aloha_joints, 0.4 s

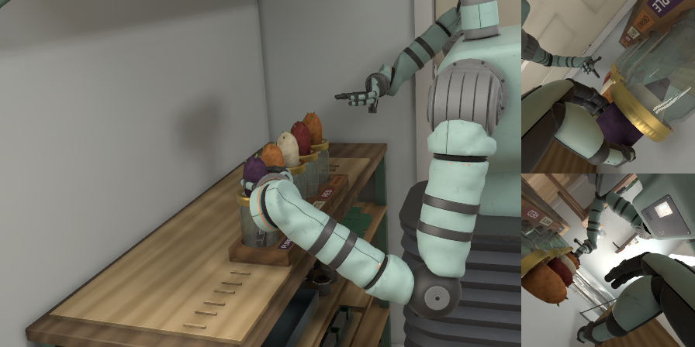R joints 78 113 -106 122 4 72 -64, 365 -277 229, 77 63 0, -63 77 1, 64, tips 12 1 105, 17 77 106, 3 78 106. L joints 9 13 19 122 124 -94 -114, 433 184 169, 86 -51 0, 51 86 0, 48, tips 13 -8 105, 18 -68 106, 4 -68 106. Torso joints 257. Base. Camera -17 1247 539, 37 -88 -30, -93 -36 -9
[0.157, 0.227, 0.329, 2.123, 2.164, -1.644, -1.984, 0.60, 0.013, -0.008, 0.105, 0.018, -0.068, 0.106, 0.004, -0.068, 0.106, 1.357, 1.966, -1.848, 2.138, 0.074, 1.261, -1.110, 0.80, 0.012, 0.001, 0.105, 0.017, 0.077, 0.106, 0.003, 0.078, 0.106, 0.257, 0.000, 0.000, 0.000]

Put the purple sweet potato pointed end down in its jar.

[0.086, 0.257, 0.363, 2.177, 2.231, -1.650, -1.983, 0.79, 0.013, 0.000, 0.105, 0.018, -0.077, 0.106, 0.004, -0.078, 0.106, 1.358, 1.967, -1.848, 2.139, 0.074, 1.261, -1.110, 0.80, 0.013, 0.000, 0.105, 0.017, 0.077, 0.106, 0.003, 0.078, 0.106, 0.257, 0.000, 0.000, 0.000]
